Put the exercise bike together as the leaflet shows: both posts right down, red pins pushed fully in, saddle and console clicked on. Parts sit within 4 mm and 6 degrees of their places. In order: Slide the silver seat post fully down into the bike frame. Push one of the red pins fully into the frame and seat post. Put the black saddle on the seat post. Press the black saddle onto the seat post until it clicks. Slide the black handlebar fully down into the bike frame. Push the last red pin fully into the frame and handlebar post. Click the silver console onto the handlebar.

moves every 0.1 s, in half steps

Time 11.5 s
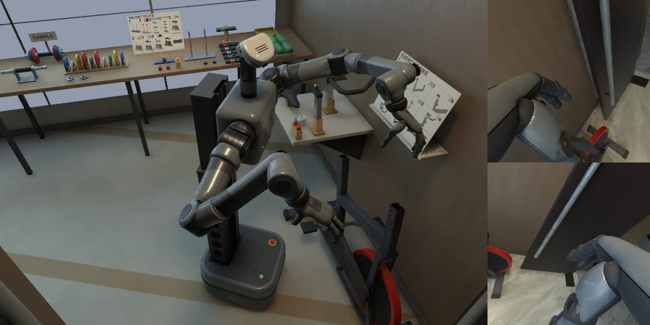C541 R547702405502600507596501470096t517487622i529606623m506607625r482607621e459712424 L627687475475594475405482527085t517505624i528403625m506402625r483402621e595659577

R485576490508492498500 L514502504436480563500t500488500i499506500m500511500r501511500
R479578491508492498500 L514486509431476566500t500487501i500507501m500503500r500505500
R476580492506494499500 L516468518430474569500t500501500i500501500m500501500r500501500
R473580496504494500500 L520452530428474569500t500492500i500503500m500502500r500502500
R473580496504494500500 L528436544427474568500t501477497i499511499m500508499
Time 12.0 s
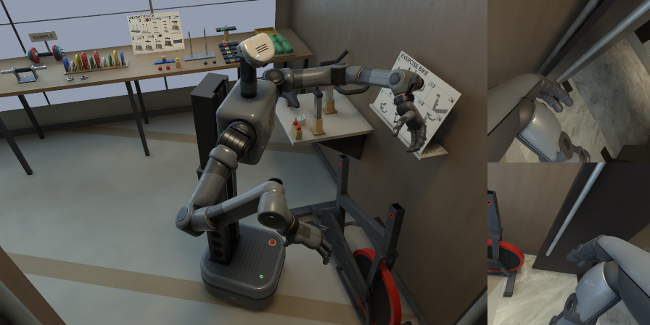C541 R541724403502599514597501477096t517487622i529606623m506607625r482607621e452726434 L631678478446531422423445531065t517492624i527411625m506409625r484410621e601682595

R471578497502494499500e469530544 L536426560426474566500t500502500i500499500m500501500r500502500
R470578498500494500500 L542420580428474565500t500508500i500498500m500500501
R468578499500494500500 L545420594430474564500m500498501
R466576500500494500500 L547424606432478560500
R464576501498494501500 L546432614437480556500
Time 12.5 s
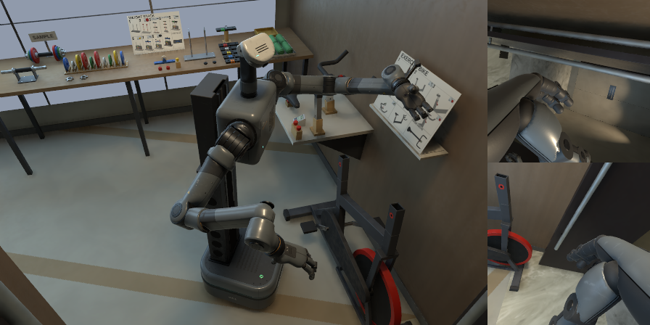C541 R533746402501599515599501483096t517487622i529606623m506607625r482607621e445734447 L644654502473450418449435557067t517495624i527411625m506411625r484411621e596705613

R463576503497494499500 L545442619441482551500
R462576504496494500500 L541448625444484548500
R460574505494494501500 L538458629445486545500
R460570505493492499500 L536466633446486544500
R459570508493492499500 L532476634447488541500
